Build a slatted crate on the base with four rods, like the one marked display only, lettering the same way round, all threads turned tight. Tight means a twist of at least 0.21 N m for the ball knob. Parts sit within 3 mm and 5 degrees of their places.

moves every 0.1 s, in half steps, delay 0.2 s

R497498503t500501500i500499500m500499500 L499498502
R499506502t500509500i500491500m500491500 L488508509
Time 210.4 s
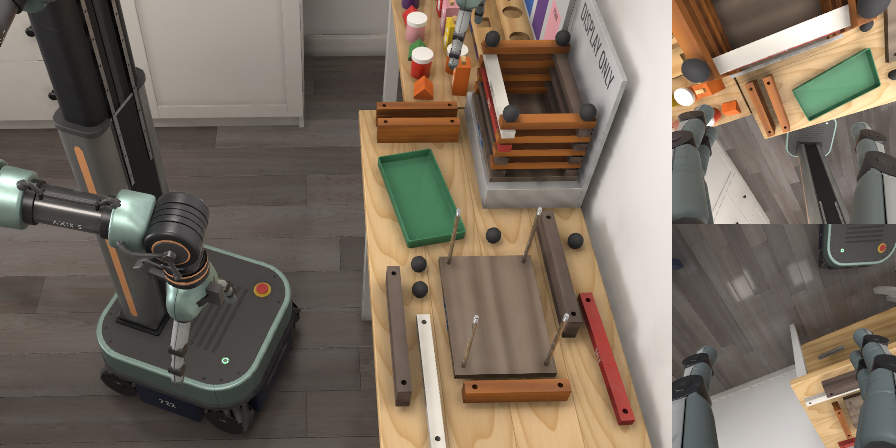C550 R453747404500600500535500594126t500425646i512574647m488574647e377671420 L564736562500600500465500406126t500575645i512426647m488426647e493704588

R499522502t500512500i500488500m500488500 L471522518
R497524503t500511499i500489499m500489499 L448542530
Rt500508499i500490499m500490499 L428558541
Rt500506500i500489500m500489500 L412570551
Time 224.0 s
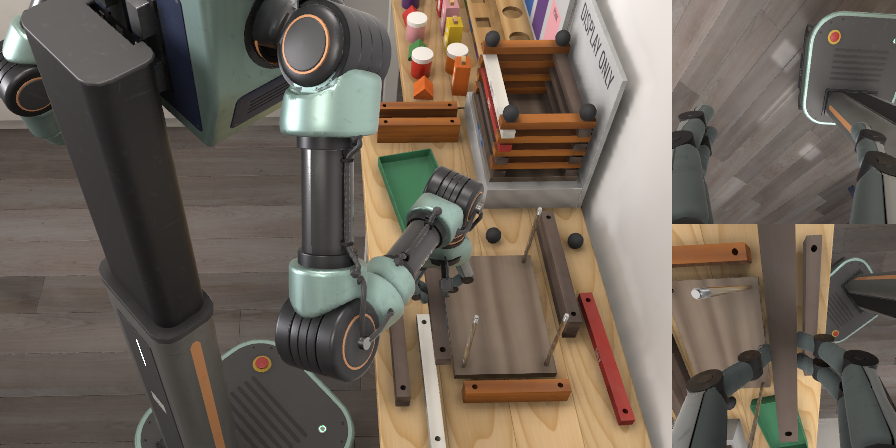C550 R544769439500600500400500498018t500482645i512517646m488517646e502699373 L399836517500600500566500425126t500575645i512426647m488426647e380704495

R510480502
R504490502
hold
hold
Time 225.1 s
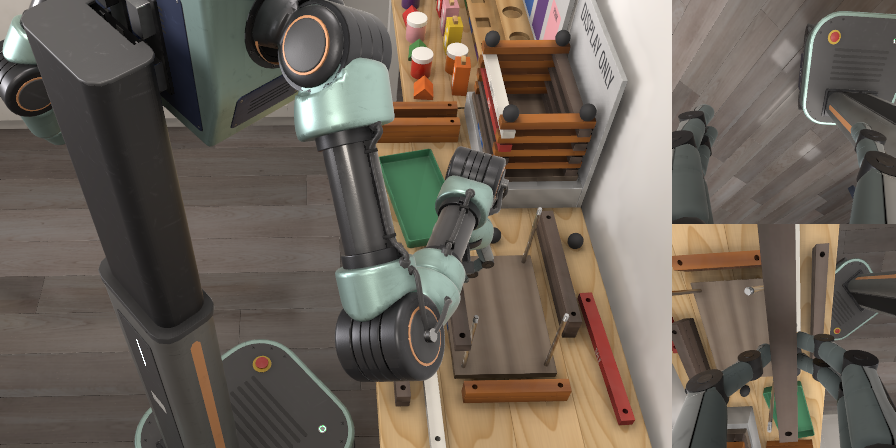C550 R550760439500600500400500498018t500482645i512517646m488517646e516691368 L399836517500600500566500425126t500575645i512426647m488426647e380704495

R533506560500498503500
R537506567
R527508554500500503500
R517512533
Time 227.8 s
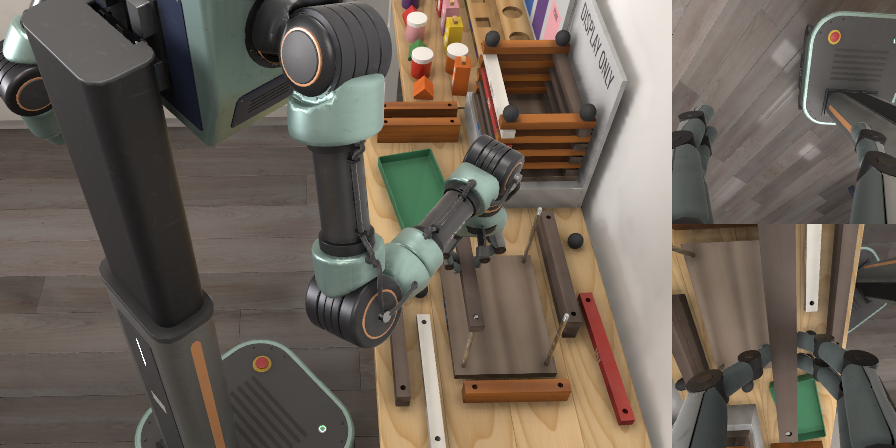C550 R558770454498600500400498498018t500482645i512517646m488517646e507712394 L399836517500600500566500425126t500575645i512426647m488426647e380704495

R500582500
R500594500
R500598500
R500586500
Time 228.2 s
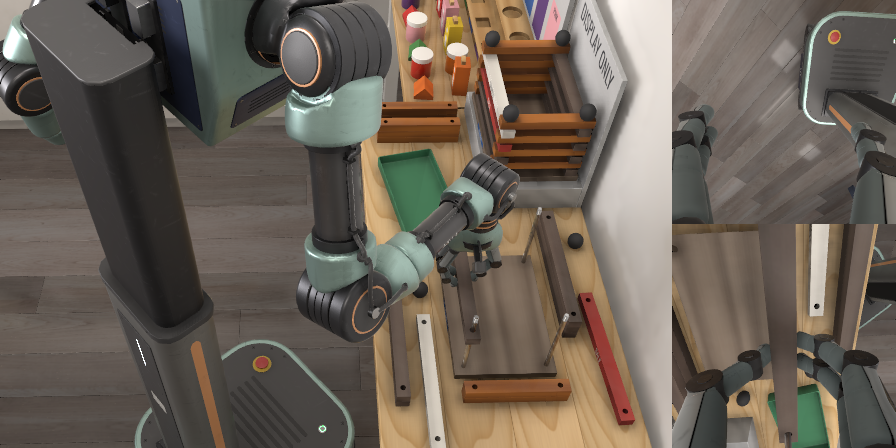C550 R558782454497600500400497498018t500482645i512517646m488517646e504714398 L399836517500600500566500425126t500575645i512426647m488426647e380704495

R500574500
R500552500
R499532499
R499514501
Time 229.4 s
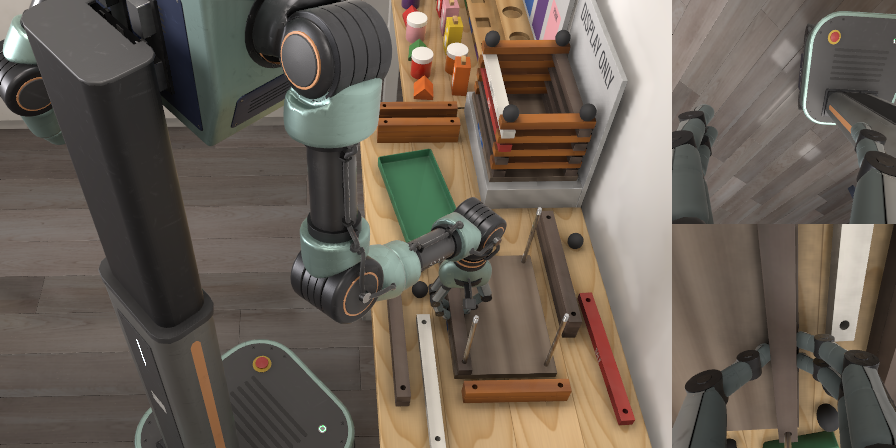C550 R557805454498600500400498498020t500480645i512518647m488518647e502717407 L399836517500600500566500425126t500575645i512426647m488426647e380704495

R503496500t500494500i500507500m500508500
R506478500t500493500m500506500
R515460502t500496500
R534456504
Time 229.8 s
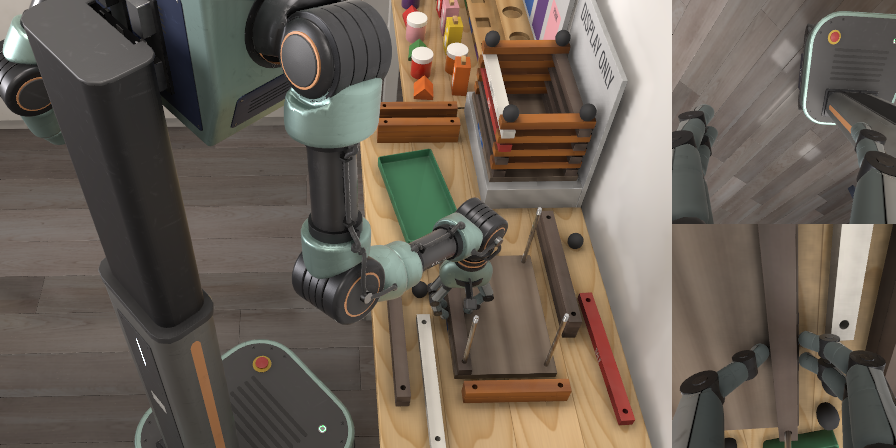C550 R558804454497600500400497498031t500475646i512523647m488524647e502717406 L399836517500600500566500425126t500575645i512426647m488426647e380704495

R558460507
R586468508499500499500
R604474510
R621474514
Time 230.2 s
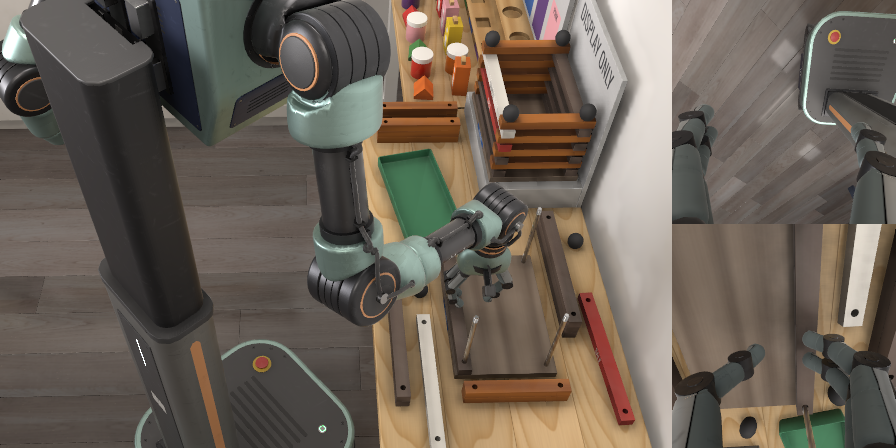C550 R566796455498600500400498498036t500473646i512526647m488526647e508716405 L399836517500600500566500425126t500575645i512426647m488426647e380704495

R623474513500500497500
R620474513
R613474511
R585478510
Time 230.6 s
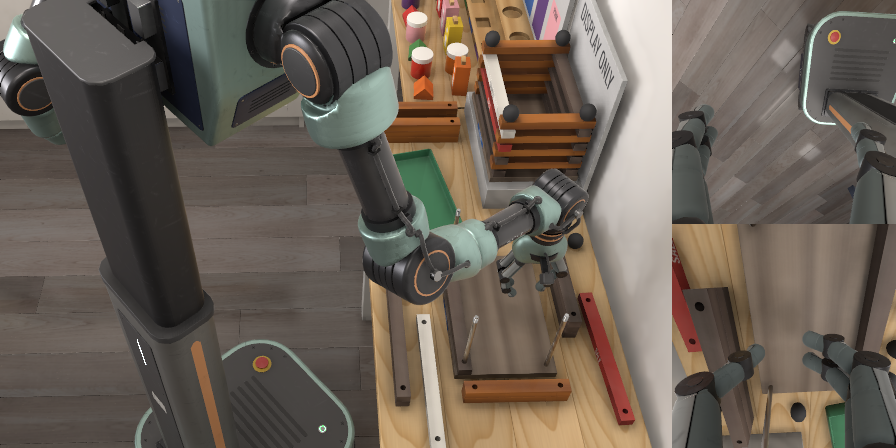C550 R591791457499600500400499498036t500473646i512526647m488526647e526714412 L399836517500600500566500425126t500575645i512426647m488426647e380704495

R559484506
R531492501
R517494501
hold
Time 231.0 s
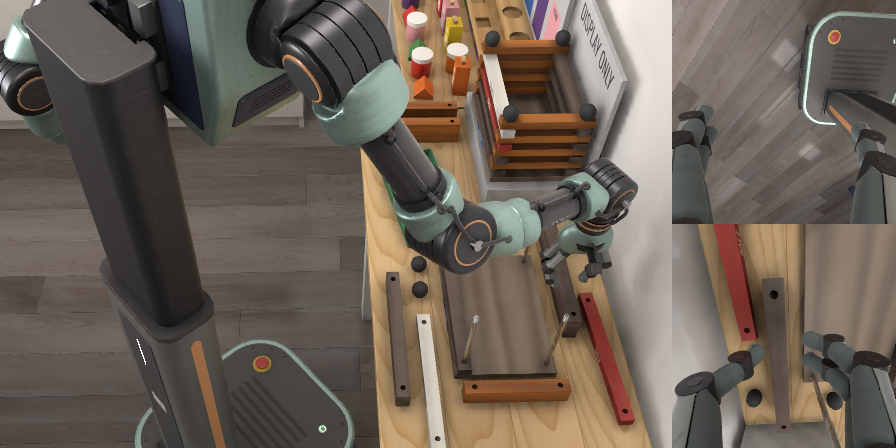C550 R608787459499600500400499498036t500473646i512526647m488526647e541709422 L399836517500600500566500425126t500575645i512426647m488426647e380704495

hold
hold
hold
R499504520
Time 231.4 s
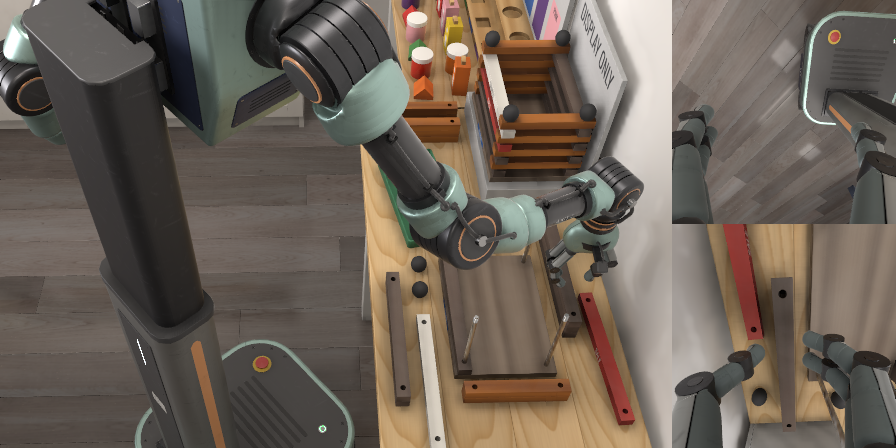C550 R609787459499600500400499498036t500473646i512526647m488526647e542708422 L399836517500600500566500425126t500575645i512426647m488426647e380704495

R497510541
R496516561
R497522565500502497500
R497530557
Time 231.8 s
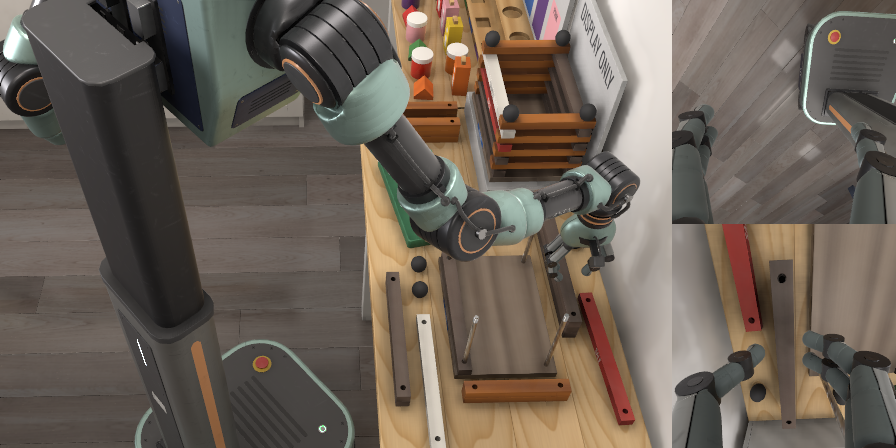C550 R608789464499600500400499497036t500473646i512526647m488526647e542708426 L399836517500600500566500425126t500575645i512426647m488426647e380704495

R497536538
R496538517
R498536504
R499522499
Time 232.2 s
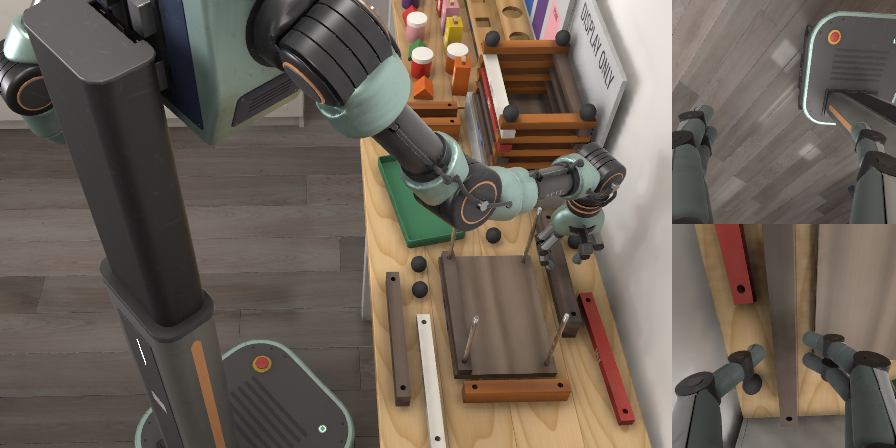C550 R608795475500600500400500498036t500473646i512526647m488526647e544707438 L399836517500600500566500425126t500575645i512426647m488426647e380704495

hold
hold
hold
hold
hold
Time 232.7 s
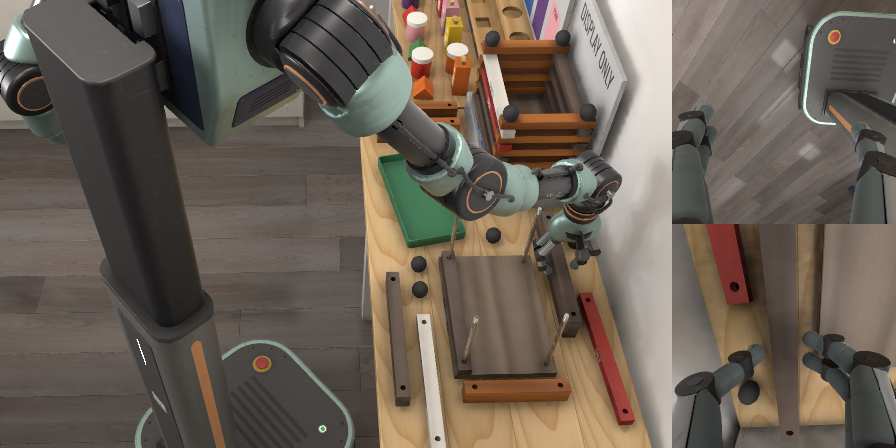C550 R608800475500600500400500498036t500473646i512526647m488526647e546705441 L399836517500600500566500425126t500575645i512426647m488426647e380704495

Rt500505500i500494500m500495500
hold
Rt500505500i500494500m500495500
Rt500505500i500494500m500494500
Rt500505500i500494500m500495500
Rt500505500i500494500m500494500
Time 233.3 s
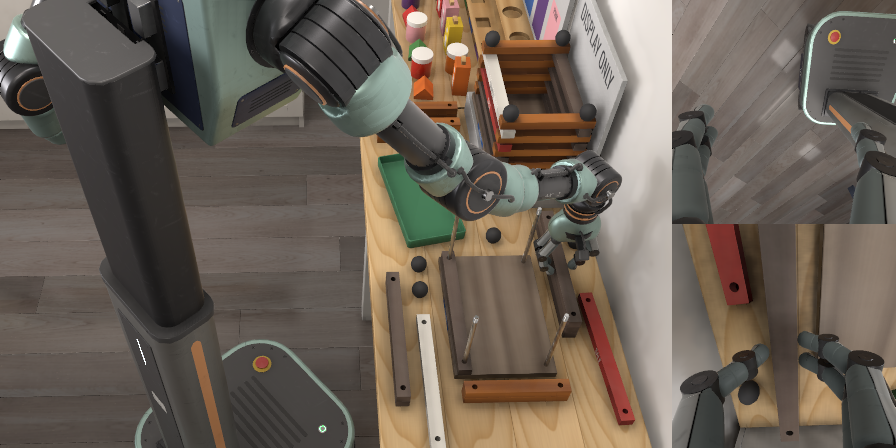C550 R608800475500600500400500498026t500477646i512520647m488521647e545705441 L399836517500600500566500425126t500575645i512426647m488426647e380704495

Rt500505498i500495498m500496498
Rt500517493i500487494m500487495
Rt500527486i500479490m500480491
Rt500530484i500476489m500477490
R497488497
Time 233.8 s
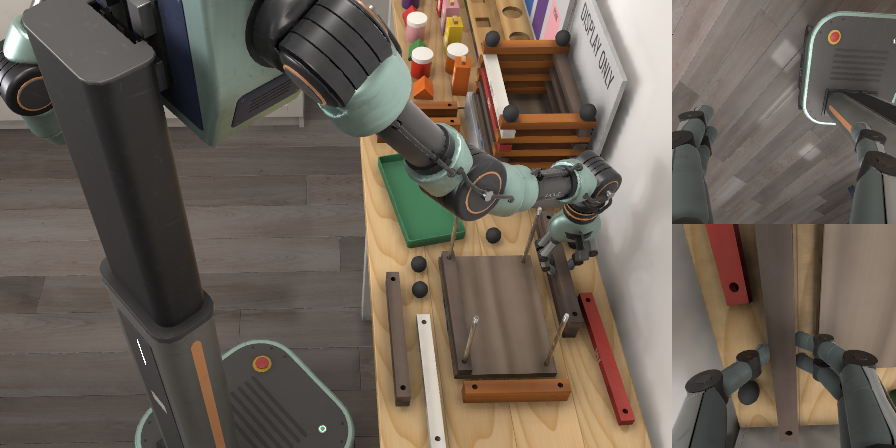C550 R608800475500600500400500498019t500481646i512517647m488517647e545705441 L399836517500600500566500425126t500575645i512426647m488426647e380704495

R497468494m500477490
R495452480
R493440463
R487432441
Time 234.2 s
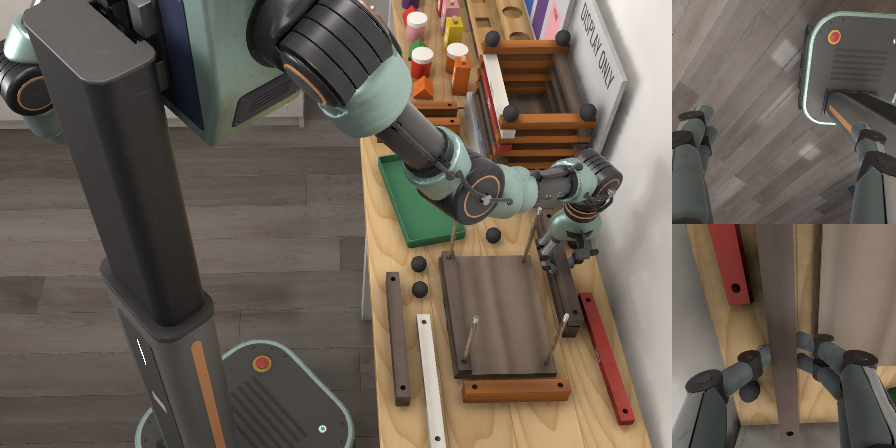C550 R608797474500600500400500498018t500482645i512517646m488517646e544706439 L399836517500600500566500425126t500575645i512426647m488426647e380704495

R486422426
R484418417
R484416417
R482416419
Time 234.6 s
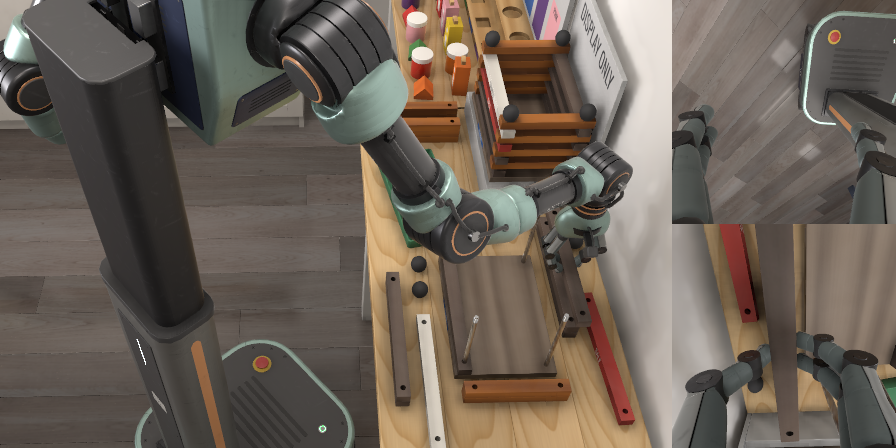C550 R606782462501600500400501498018t500482645i512517646m488517646e539709417 L399836517500600500566500425126t500575645i512426647m488426647e380704495

R485422424
R487434436
R491454457
R496470474
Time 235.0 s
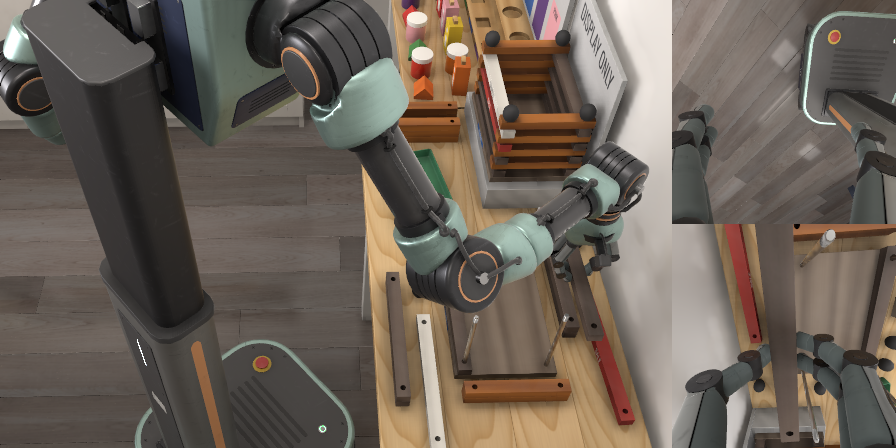C550 R603767447501600500400501498018t500482645i512517646m488517646e539704399 L399836517500600500566500425126t500575645i512426647m488426647e380704495

R496484487
R497492494
hold
hold
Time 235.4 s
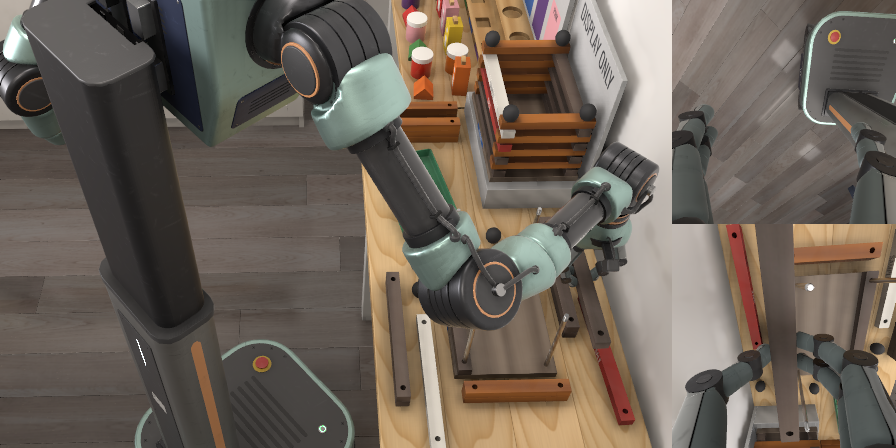C550 R602760440501600500400501498018t500482645i512517646m488517646e541697389 L399836517500600500566500425126t500575645i512426647m488426647e380704495

hold
R489500521499500501500
R478502541500500503500
R469504561500500503500
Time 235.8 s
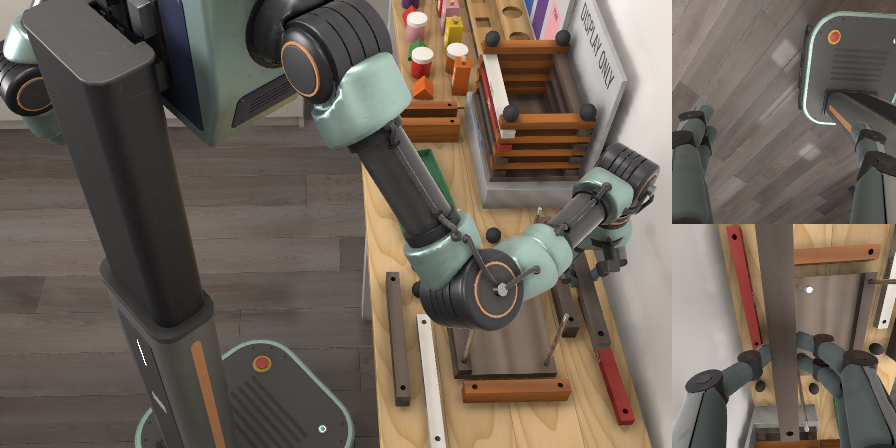C550 R601760441500600500400500498018t500482645i512517646m488517646e541697389 L399836517500600500566500425126t500575645i512426647m488426647e380704495

R466506564498500504500
R471508554
R481512533
R491514514500502500500
